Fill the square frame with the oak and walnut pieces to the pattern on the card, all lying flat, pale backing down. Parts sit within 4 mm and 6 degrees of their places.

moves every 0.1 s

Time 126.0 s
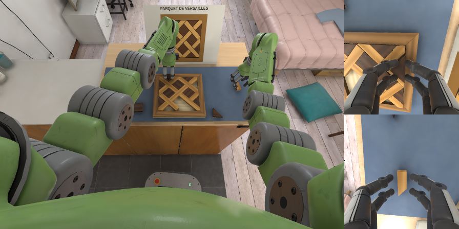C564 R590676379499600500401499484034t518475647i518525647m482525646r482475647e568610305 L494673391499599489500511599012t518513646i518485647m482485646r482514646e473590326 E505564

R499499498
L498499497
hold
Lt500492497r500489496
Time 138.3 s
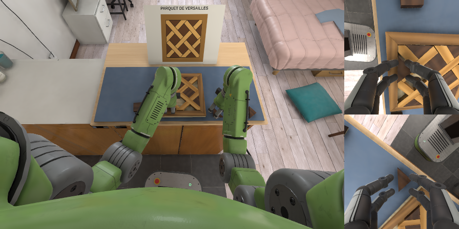C564 R556676337500600500422500438032t518476646i518524647m482524647r482476647e550637264 L495672342500599511500489599011t519513646i518486646m482485646r482516647e460627268 E505564

hold
R500502499 L499501499
R500504499 L499502499
R500505499 L499502499
R500505499 L500502499
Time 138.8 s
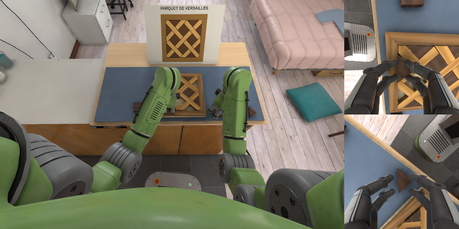C564 R556677337500600500422500438032t518476646i518524647m482524647r482476647e550638264 L495673342500599511500489599011t519513646i518486646m482485646r482516647e460627268 E505564

R500505499 L500502499
R500505499 L500502499
R499505499 L499502499
R499504499 L499502500
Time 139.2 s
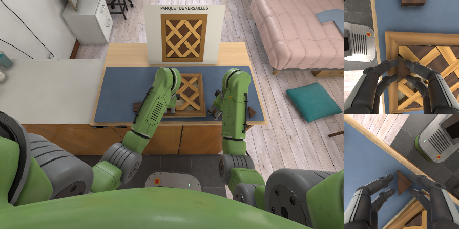C564 R556680337500600500422500438032t518476646i518524647m482524647r482476647e550638263 L495674342500599511500489599011t519513646i518486646m482485646r482516647e459627268 E505564

R500503499 L499502500
L499503500
hold
L500500499
